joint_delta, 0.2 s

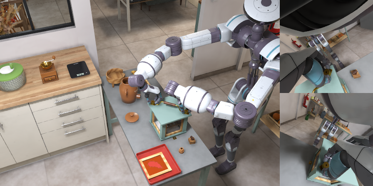R joints 89 16 -85 50 109 -111 -131, 738 -80 226, -1 1 -100, -98 18 1, 22, tips 21 36 154, 34 78 155, 9 78 155. L joints 83 32 -81 92 110 -107 -114, 564 89 225, 0 -1 -100, 100 3 0, 20, tips 21 -36 153, 34 -77 154, 8 -76 154. Torso joints 558. Base. Camera 1320 1166 1514, -27 -70 -66, -93 37 -1

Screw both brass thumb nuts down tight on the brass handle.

R502498496501496495501483t501512497i500494498m500496498 L508499489503499500499501t499499500i500499500m500499500 B500500500
